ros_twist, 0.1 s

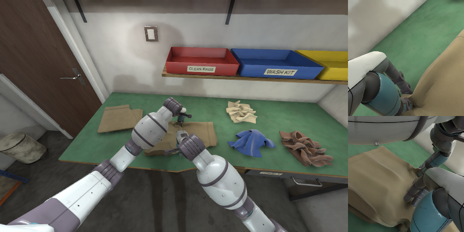R 541 6 841, 4 2 -100, 98 17 5, 70, tips 21 13 153, 30 103 155, 6 103 154. L 743 17 831, -5 2 -100, -97 23 6, 0, tips 20 -49 152, 31 -66 155, 4 -64 155. Base. Head 6 46. Camera 183 8 1469, 70 7 -72, 10 -100 0

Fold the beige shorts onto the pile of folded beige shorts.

right_twist: {linear: {x: 0.060, y: 0.006, z: -0.010}, angular: {x: 0.00, y: 0.00, z: 0.00}}
right_gripper: {position: 0.070}
right_thumb: {thumb_x: 0.000, thumb_y: 0.000, thumb_z: 0.000}
right_index: {index_x: 0.000, index_y: 0.000, index_z: 0.000}
right_middle: {middle_x: 0.000, middle_y: 0.000, middle_z: 0.000}
left_twist: {linear: {x: 0.000, y: 0.000, z: 0.000}, angular: {x: 0.00, y: 0.00, z: 0.00}}
left_gripper: {position: 0.000}
left_thumb: {thumb_x: 0.000, thumb_y: 0.000, thumb_z: 0.000}
left_index: {index_x: 0.000, index_y: 0.000, index_z: 0.000}
left_middle: {middle_x: 0.000, middle_y: 0.000, middle_z: 0.000}
cmd_vel: {linear: {x: 0.000, y: 0.000}, angular: {z: 0.00}}
head: {pan: 0.00, tilt: 0.00}
